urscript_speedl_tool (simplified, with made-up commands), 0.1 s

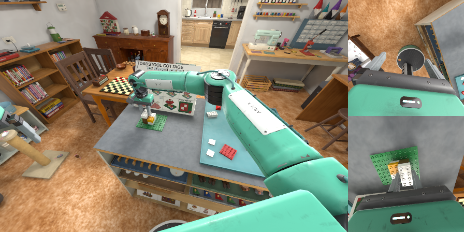R -165 490 552, 1 100 -1, -97 1 22, 31. L -447 297 187, 0 100 -1, 81 0 58, 110. Base. Camera 561, 0 68 73, 100 0 0

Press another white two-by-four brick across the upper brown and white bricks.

right: speedl(in_tool([0.000, 0.000, 0.000, 0.00, 0.00, 0.00]), a=5)
right: rq_move(255)
left: speedl(in_tool([0.000, 0.000, 0.000, 0.00, 0.00, 0.00]), a=5)
left: rq_move(0)
set_base([0.000, 0.000, 0.00])
